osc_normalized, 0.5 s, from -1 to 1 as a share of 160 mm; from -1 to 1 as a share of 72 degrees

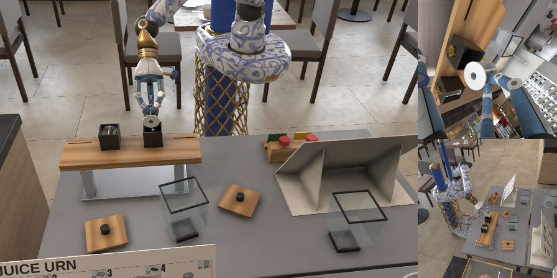R 431 -517 275, 66 -18 -73, 70 -19 69, 68, tips 0 -111 129, 6 4 146, -7 4 146. Base. Camera 1341 -729 891, -72 32 -62, 38 92 3

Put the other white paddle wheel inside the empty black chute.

[0.010, -0.004, -0.044, 0.020, 0.029, -0.013, 0.06, 0.000, 0.000, 0.000, 0.000, 0.000, 0.000, 0.000, 0.000, 0.000, 0.000, 0.000, 0.000]
